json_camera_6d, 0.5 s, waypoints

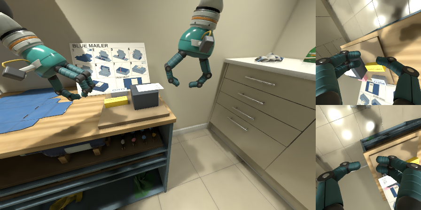R 78 -59 327, -18 84 52, -98 -15 -10, 32, tips 0 -25 129, 12 24 130, -12 24 130. L -229 -26 328, 46 70 54, -88 27 40, 32, tips 0 25 129, 12 -24 131, -12 -24 131. Base. Head 0 31. Camera 277, 0 -85 -52
{"right": {"position": [0.078, -0.059, 0.327], "rotation": [0.002, 0.525, -0.851, -0.984, -0.152, -0.097], "gripper": 0.032, "thumb": [0.000, -0.025, 0.129], "index": [0.012, 0.024, 0.130], "middle": [-0.012, 0.024, 0.130]}, "left": {"position": [-0.229, -0.026, 0.328], "rotation": [-0.137, 0.658, -0.741, -0.875, 0.270, 0.401], "gripper": 0.032, "thumb": [0.000, 0.025, 0.129], "index": [0.012, -0.024, 0.131], "middle": [-0.012, -0.024, 0.131]}, "base": [0.000, 0.000, 0.000], "head": [-0.002, 0.549]}

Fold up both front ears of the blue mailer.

{"right": {"position": [0.078, -0.059, 0.327], "rotation": [0.002, 0.526, -0.851, -0.983, -0.153, -0.097], "gripper": 0.032, "thumb": [0.000, -0.025, 0.129], "index": [0.012, 0.024, 0.130], "middle": [-0.012, 0.024, 0.130]}, "left": {"position": [-0.238, -0.039, 0.330], "rotation": [-0.068, 0.563, -0.824, -0.953, 0.208, 0.221], "gripper": 0.032, "thumb": [0.000, 0.025, 0.129], "index": [0.012, -0.024, 0.131], "middle": [-0.012, -0.024, 0.131]}, "base": [0.000, 0.000, 0.000], "head": [0.000, 0.548]}
